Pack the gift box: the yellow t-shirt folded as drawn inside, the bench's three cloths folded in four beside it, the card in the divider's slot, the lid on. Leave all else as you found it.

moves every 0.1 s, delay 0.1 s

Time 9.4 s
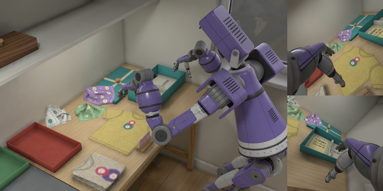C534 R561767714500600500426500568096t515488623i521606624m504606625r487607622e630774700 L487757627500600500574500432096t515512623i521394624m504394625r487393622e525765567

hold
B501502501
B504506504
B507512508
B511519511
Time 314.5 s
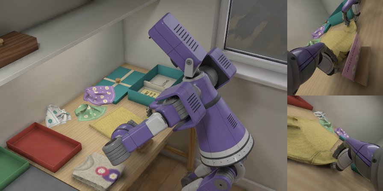C534 R515815665478597513418474551027t515526624i521567626m504568625r487566622e593758703 L485815610498600505525506403026t515474624i522434626m504432625r487434622e476743514

hold
Ri500499500
Rt500501500
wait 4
R501500500
R504500498499500499500 L501500500
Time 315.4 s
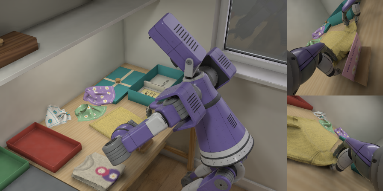C534 R515815665478597513418474551030t515524625i521569626m504569626r487570622e593758703 L485815610498600506525506403031t515476624i521431625m504430625r487431621e476743514

R507500496498500497500 L501500499
R508500495498500496500 L501500499
R509500494498500496500
R509500494497500495500
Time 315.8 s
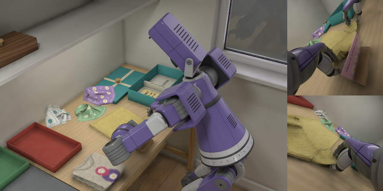C534 R517815664480597512418477552030t515524625i521569626m504569626r487570622e594758704 L485815609498600506525506403031t515476624i521431625m504430625r487431621e476743514

R508500495497500495500 L501500500
R506499496497500495500
R503499497497500495500 L500499500
R501497499497498494500 L499497500499500499500
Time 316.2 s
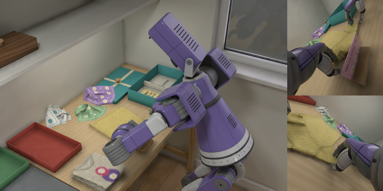C534 R521815661488599507416486553030t515524625i521569626m504569626r487570622e594758704 L486815609498600506525506403031t515476624i521431625m504430625r487431621e476743514

R499493500497496494500 L498493500498501499500
R496484499497493495500e495484509 L496484500497502500500
R493476498497491495500 L493476500497502500500
R491476498497489496500 L491475501497503499500
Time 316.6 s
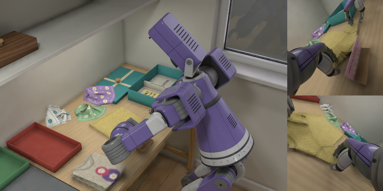C534 R521811661495600503413495548030t515524625i521569626m504569626r487570622e593754706 L485811609499600503524503403031t515476624i521431625m504430625r487431621e475741514

R489478496498487497500 L486478501498505499500
R487482495499486498500 L480483502499507499500
R484484493500484499500 L472485503499508500500
R480485493500483500500 L466486506500508500500e493483506
